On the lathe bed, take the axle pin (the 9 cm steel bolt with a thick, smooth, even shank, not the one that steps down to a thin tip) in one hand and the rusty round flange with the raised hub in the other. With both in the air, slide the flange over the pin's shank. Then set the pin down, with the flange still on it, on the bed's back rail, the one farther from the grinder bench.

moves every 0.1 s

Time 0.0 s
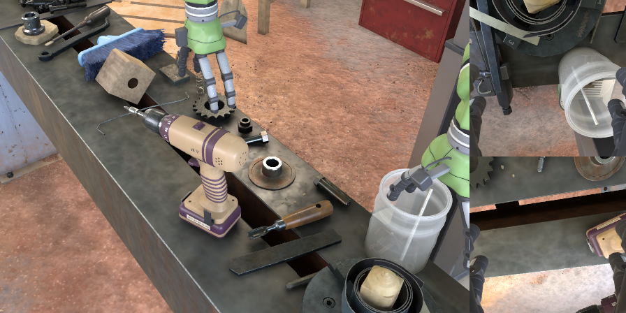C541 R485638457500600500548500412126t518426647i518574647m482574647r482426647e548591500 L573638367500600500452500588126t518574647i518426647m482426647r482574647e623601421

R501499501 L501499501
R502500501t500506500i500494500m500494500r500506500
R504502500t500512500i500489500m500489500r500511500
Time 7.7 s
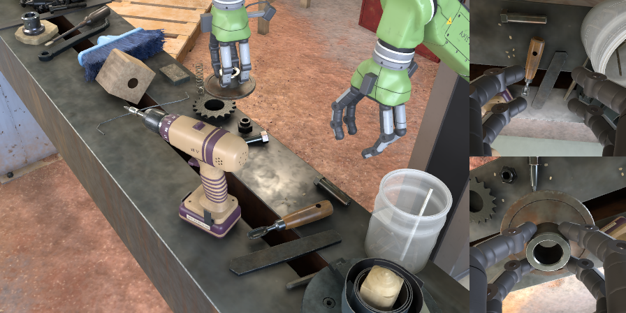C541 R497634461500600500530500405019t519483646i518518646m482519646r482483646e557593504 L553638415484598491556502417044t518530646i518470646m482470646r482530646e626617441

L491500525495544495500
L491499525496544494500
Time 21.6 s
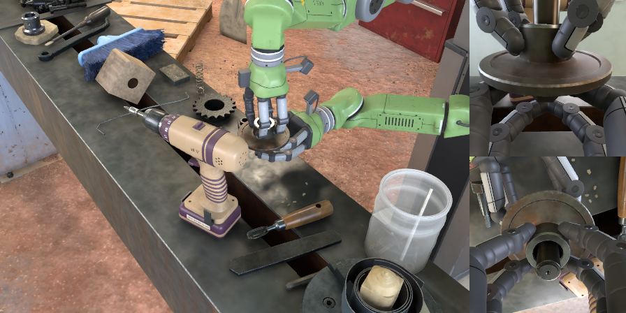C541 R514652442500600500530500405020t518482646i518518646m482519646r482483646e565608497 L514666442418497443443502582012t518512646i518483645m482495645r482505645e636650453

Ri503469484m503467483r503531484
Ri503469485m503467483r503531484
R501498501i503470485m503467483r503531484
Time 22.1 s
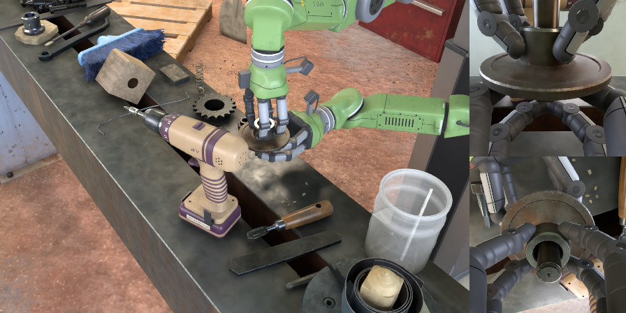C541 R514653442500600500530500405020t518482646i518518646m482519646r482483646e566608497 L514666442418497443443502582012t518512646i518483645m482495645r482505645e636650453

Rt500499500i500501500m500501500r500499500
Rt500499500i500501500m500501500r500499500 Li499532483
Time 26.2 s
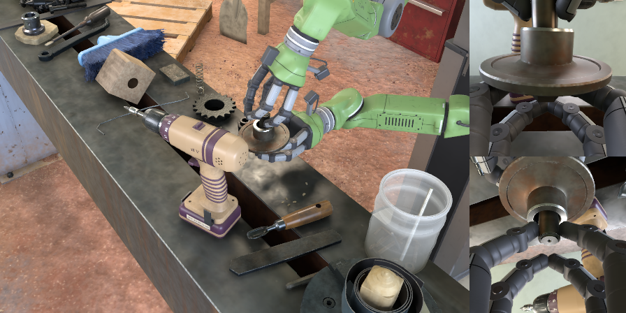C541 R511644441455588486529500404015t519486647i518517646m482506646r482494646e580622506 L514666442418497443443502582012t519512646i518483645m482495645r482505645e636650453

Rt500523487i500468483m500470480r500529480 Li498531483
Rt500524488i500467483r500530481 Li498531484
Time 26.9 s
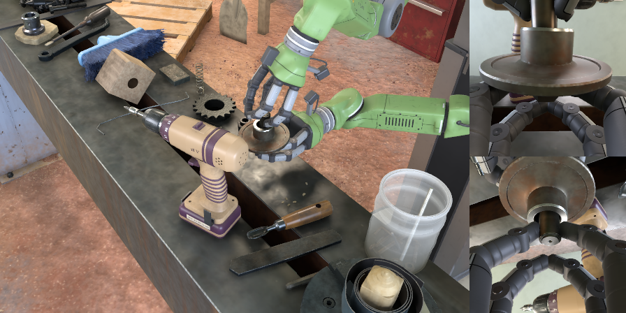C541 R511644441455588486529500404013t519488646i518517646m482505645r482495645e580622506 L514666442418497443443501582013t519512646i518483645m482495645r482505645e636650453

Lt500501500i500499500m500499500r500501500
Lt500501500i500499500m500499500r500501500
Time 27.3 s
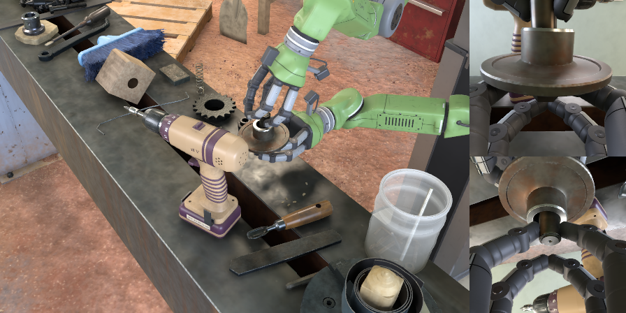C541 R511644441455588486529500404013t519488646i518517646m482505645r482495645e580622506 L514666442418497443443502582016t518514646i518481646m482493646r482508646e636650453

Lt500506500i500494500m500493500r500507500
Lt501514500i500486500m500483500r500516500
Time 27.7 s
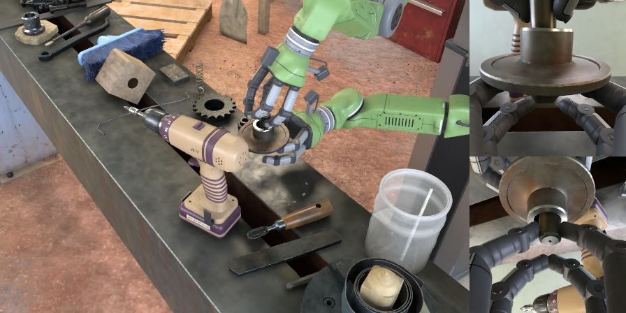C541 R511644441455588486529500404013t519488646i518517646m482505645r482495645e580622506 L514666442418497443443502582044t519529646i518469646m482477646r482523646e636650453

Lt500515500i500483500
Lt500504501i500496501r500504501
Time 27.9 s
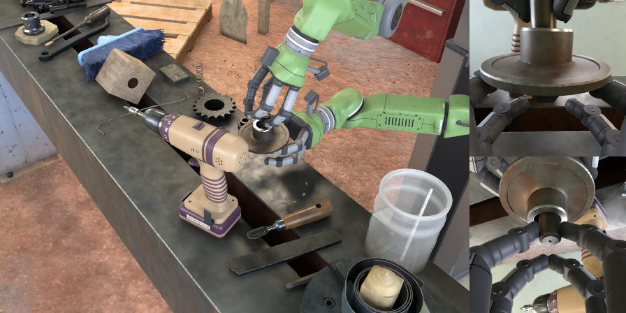C541 R511644441455588486529500404013t519488646i518517646m482505645r482495645e580622506 L514666442418497443443502582059t518536646i518461646m482472646r482528646e636650453

Lt500498501i500503501
Lt500497501i500508501
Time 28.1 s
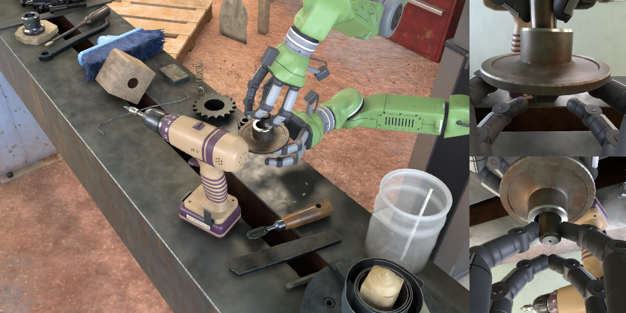C541 R511644441455588486529500404013t519488646i518517646m482505645r482495645e580622506 L514666442418497443443502582057t518535646i518462646m482472646r482529647e636650453

Lt500496501i500505501
Lt500495500i500505500
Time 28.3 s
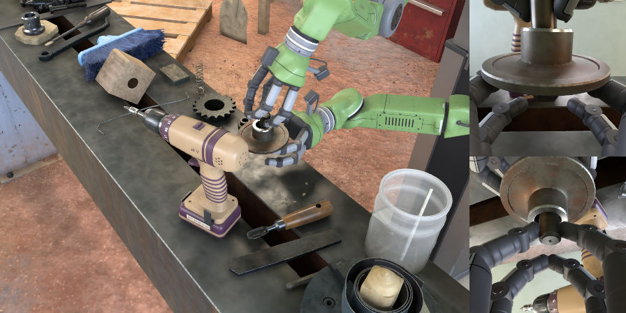C541 R511644441455588486529500404013t519488646i518517646m482505645r482495645e580622506 L514666442418497443443502582055t518534647i518463647m482471646r482529647e636650453

Lt500494500i500505500
hold
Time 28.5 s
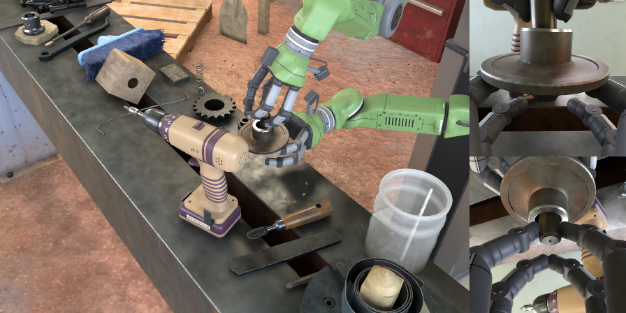C541 R511644441455588486529500404013t519488646i518517646m482505645r482495645e580622506 L514666442418497443443502582052t518532647i518464647m482471646r482529647e636650453

Li500506500
hold
Li500506499
Li500502499r500499499
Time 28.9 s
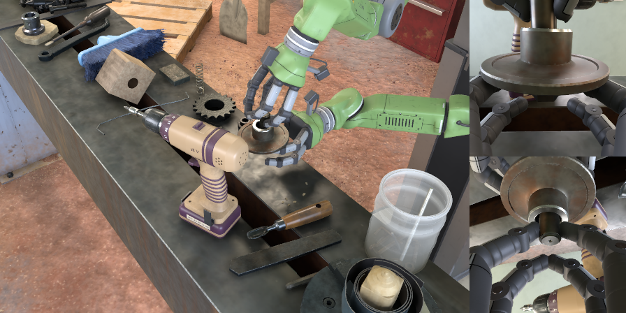C541 R511644441455588486529500404013t519488646i518517646m482505645r482495645e580622506 L514666442418497443443502582049t518531647i518466647m482471646r482529647e636650453

Lt501494498i500507498m500505499r500494498
Lt501492498i500510498m500509499r500490498
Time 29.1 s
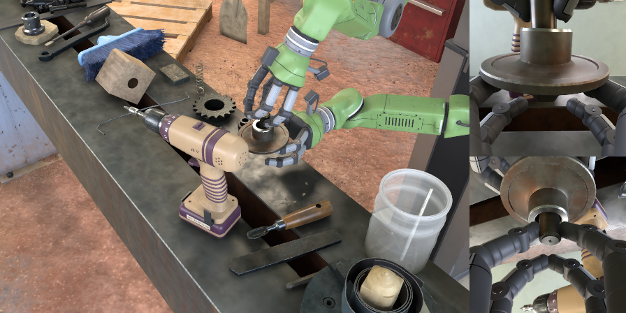C541 R511644441455588486529500404013t519488646i518517646m482505645r482495645e580622506 L514666442418497443443502582048t518530647i518466647m482472646r482528646e636650453

hold
R502496501 Lt500496499m500504499r500497499
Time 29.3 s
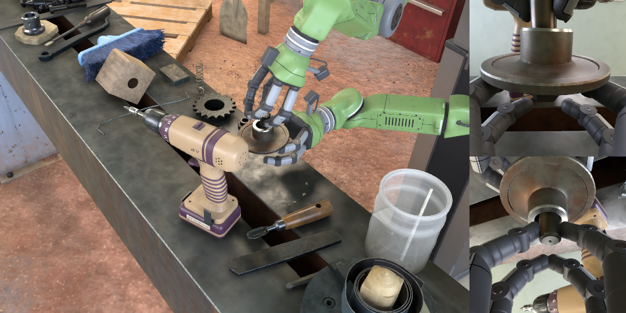C541 R511644441455588486529500404013t519488646i518517646m482505645r482495645e580622506 L514666442418497443443502582039t518526646i518471646m482478645r482521645e636650453

R502494501 Lt500499500i500504500m500499500r500502500
R501493500 Lt500501500i500502500m500496501r500504501
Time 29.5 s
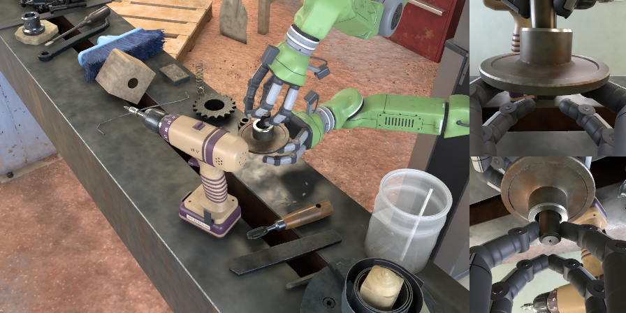C541 R511643441455588486529500404013t519488646i518517646m482505645r482495645e580621506 L514666442418497443443502582038t518525646i518472646m482479645r482521645e636650453

R501492500 Li500501500m500495501r500504501
R502490501 Lt500501500m500496501r500504501
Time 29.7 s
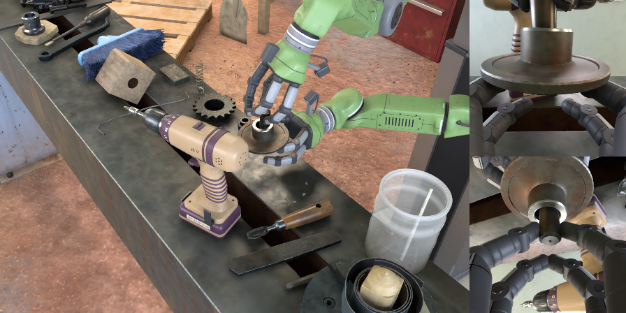C541 R511642441455588486529500404013t519488646i518517646m482505645r482495645e580621506 L514666442418497443443502582039t518527646i518472646m482476646r482524646e636650453

R502490501 Li500500501
R502490501 Lm500498500
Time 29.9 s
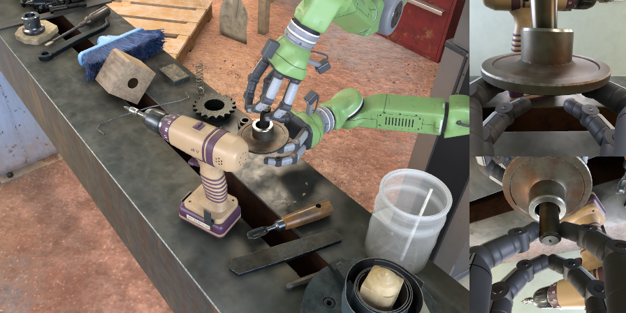C541 R511640441455588486529500404013t519488646i518517646m482505645r482495645e579620505 L514666442418497443443502582039t518527646i518472646m482475646r482526646e636650453

R502491501 Lt501501500i500499500m500498500r500502500
R501491500 Li500499500
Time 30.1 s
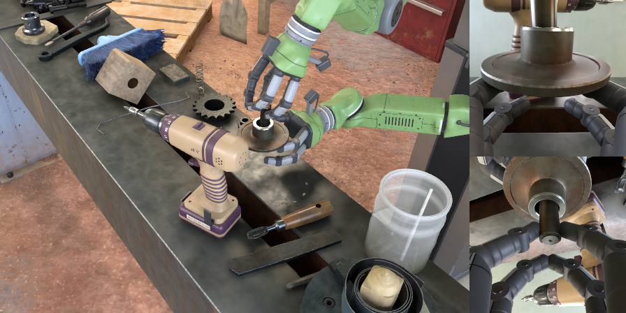C541 R511639441455588486529500404013t519488646i518517646m482505645r482495645e579619505 L514665442418496443443502582039t518527646i518472647m482473646r482526646e636650453

R501492500t499522489i500466482
Lt500501501m500498501r500502501
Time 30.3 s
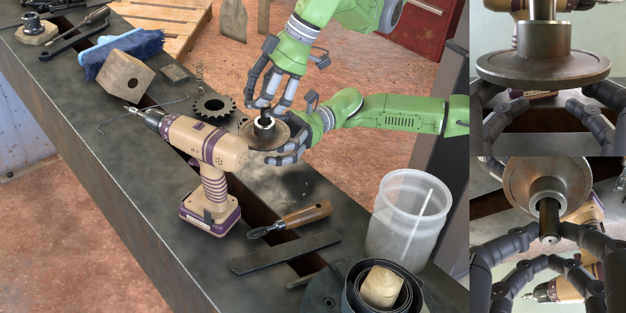C541 R511638441455588486529500404013t519488646i518517646m482505645r482495645e579619505 L514665442418497443443502582040t519528646i518471646m482473646r482527646e636650453

R502496501
hold
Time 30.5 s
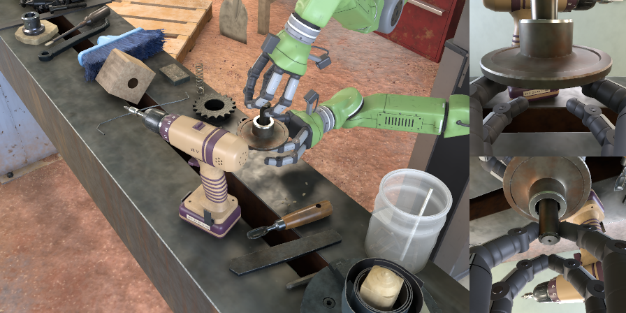C541 R511638441455588486529500404013t518487646i518516646m482505645r482495645e579619505 L514666442418497443443502582041t519528647i518471646m482472647r482529647e636650453

R502496501
hold
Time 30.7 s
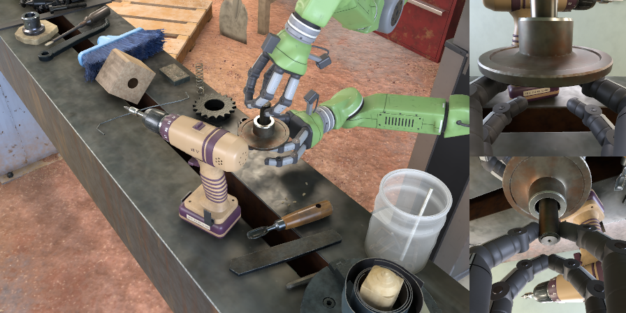C541 R511638441455588486529500404013t518487646i518516646m482505645r482495645e579619505 L514666442418497443443502582041t519529647i518471646m482471647r482529647e636650453

hold
hold
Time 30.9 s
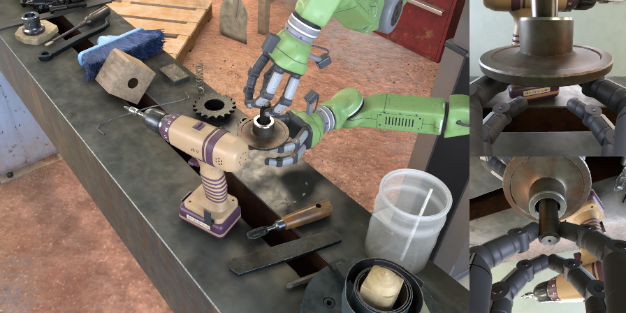C541 R511638441455588486529500404013t518487646i518516646m482505645r482495645e579619505 L514666442418497443443502582041t519529647i518471646m482471647r482529647e636650453

hold
L504500503
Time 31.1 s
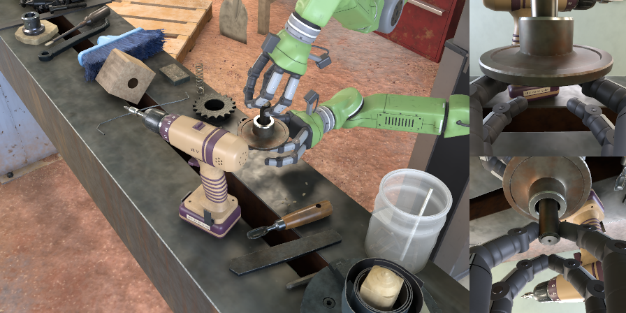C541 R511638441455588486529500404013t518487646i518516646m482505645r482495645e579619505 L514666442418497443443502582041t519529647i518471646m482471647r482529647e636650453

L509501506
L516502510
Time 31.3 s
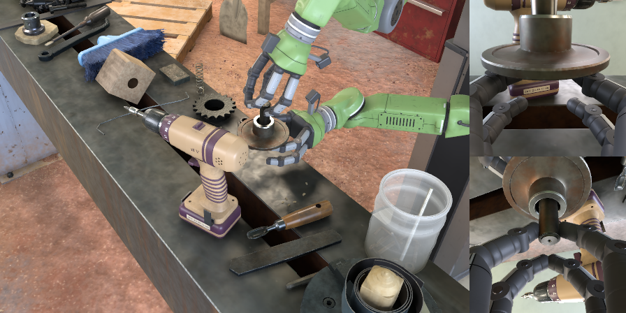C541 R511638441455588486529500404013t518487646i518516646m482505645r482495645e579619505 L515666443418497443443502582041t519529647i518471646m482471647r482529647e637650453

R501497501 L521502514
R498497503 L523501516
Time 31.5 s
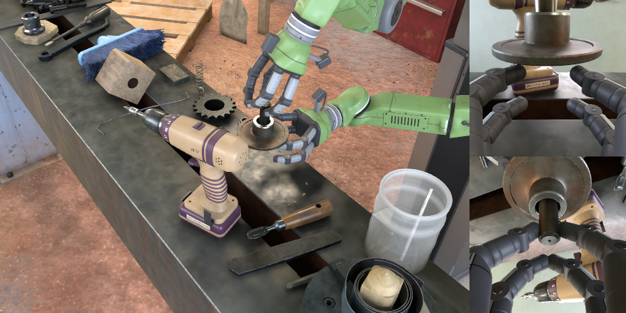C541 R510638441455588486529500404013t518487646i518516646m482505645r482495645e579619505 L520667446418497443443502582041t519529647i518471646m482471647r482529647e640650452

R492498506e496496502 L522499516
R483499510500498500500 L517499512
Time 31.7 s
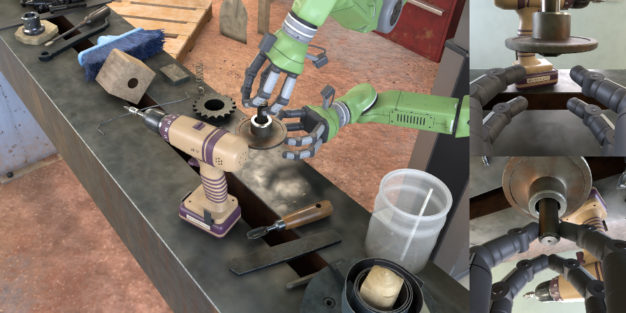C541 R509638442455588486529500404013t518487647i518516646m482505645r482495645e578618505 L524667450418497443443502582041t519529647i518471646m482471647r482529647e643650452

R474500514500497500500 L510499507
R466502517500497500500 L505500504
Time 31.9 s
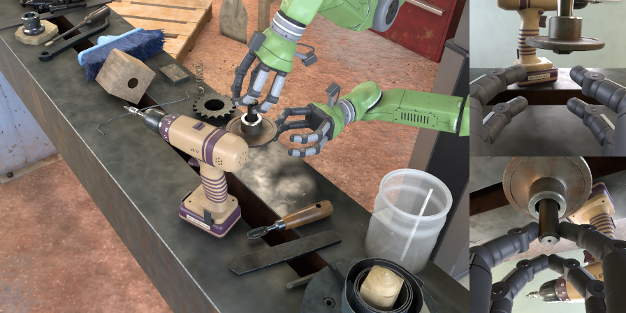C541 R503639445455588486532501405013t518487647i518516646m482505645r482495645e576618506 L527667451418497443443502582041t519529647i518471646m482471647r482529647e644649451

R461503517500496500500
R460505515500496500500
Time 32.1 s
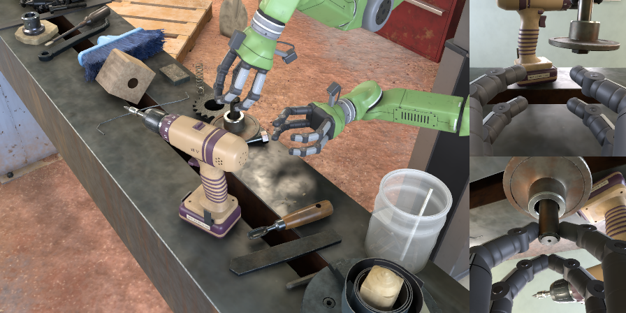C541 R494640449456588484534501406013t518487647i518516646m482505645r482495645e572618507 L527667452418497443443502582041t519529647i518471646m482471647r482529647e644649451

R460505513500496500500
R460506511500496500500
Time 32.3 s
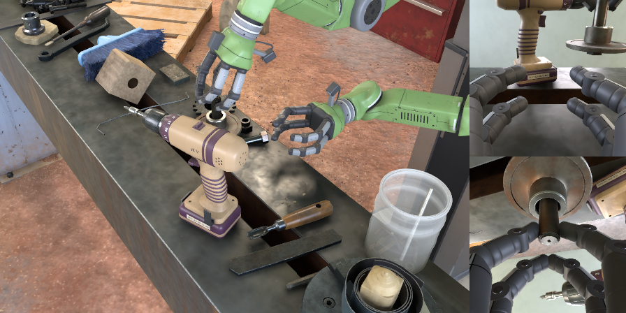C541 R484642452457588483537500407013t518487647i518516646m482505645r482495645e567618507 L527667452418497443443502582041t519529647i518471646m482471647r482529647e644649451

R460508509500496501500
R460509507500496501500
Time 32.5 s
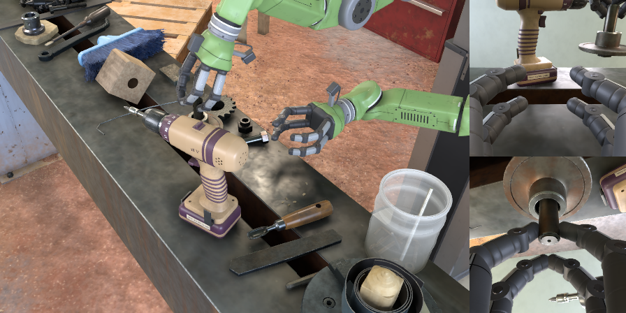C541 R477644453457589482539501408013t518487647i518516646m482505645r482495645e561617507 L527667452418497443443502582041t519529647i518471646m482471647r482529647e644649451

R460509505500496500500
R460510502499496500500
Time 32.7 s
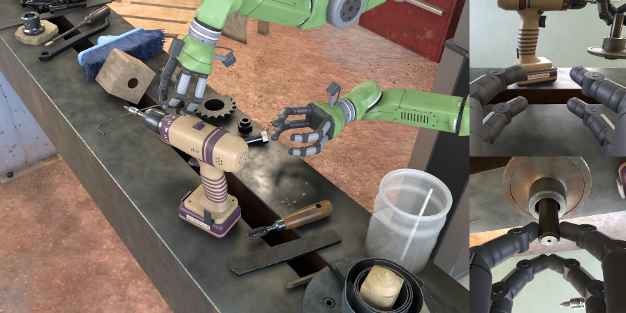C541 R466648455458589481543501409013t518487647i518516646m482505645r482495645e555615506 L527667452418497443443502582041t519529647i518471646m482471647r482529647e644649451

R461512500499496501500
R468515499500497501500
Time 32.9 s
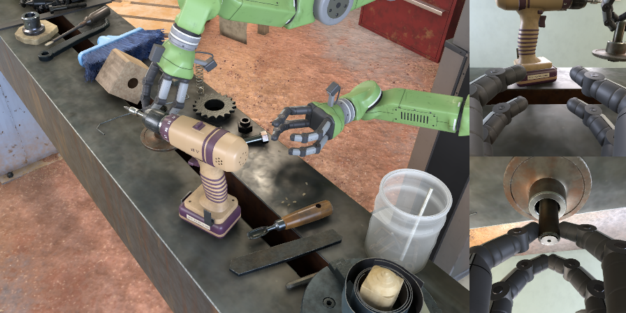C541 R456652455458589479545500411013t518487647i518516646m482505645r482495645e548612505 L527667452418497443443502582041t519529647i518471646m482471647r482529647e644649451

R476517499500498501500
R488519499
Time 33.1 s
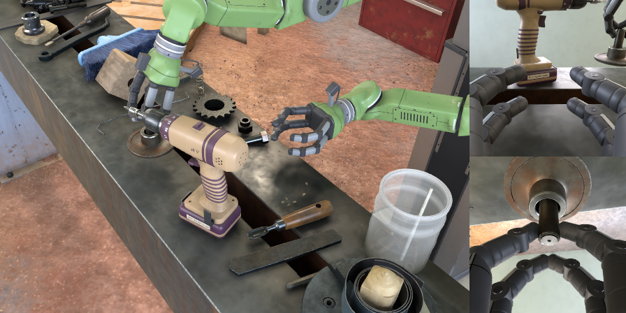C541 R450656455459589479547500412013t518487647i518516646m482505645r482495645e544610505 L527667452418497443443502582041t519529647i518471646m482471647r482529647e644649451

R498518499
R504513499
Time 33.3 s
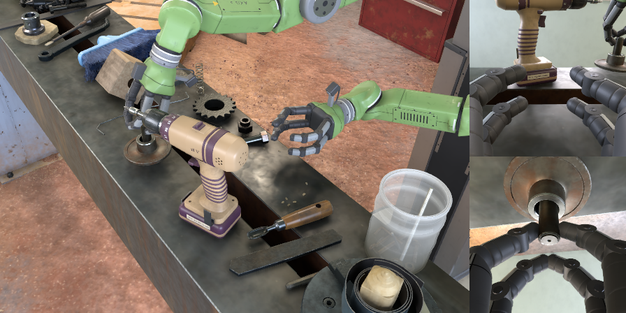C541 R448661455458588478547500412013t518487647i518516646m482505645r482495645e543612505 L527667452418497443443502582041t519529647i518471646m482471647r482529647e644649451

R504507500
R503503500
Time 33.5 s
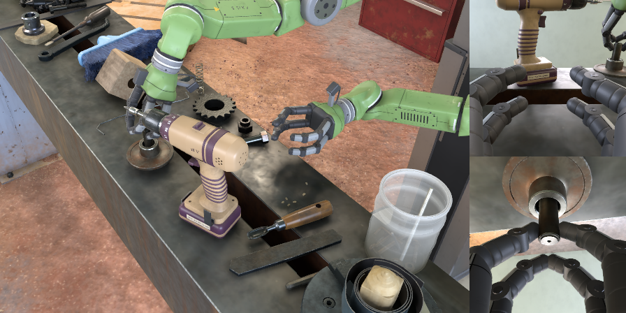C541 R449664455458588478547501412013t518487647i518516646m482505645r482495645e544613505 L527667452418497443443502582041t519529647i518471646m482471647r482529647e644649451

R502503500
R502502500
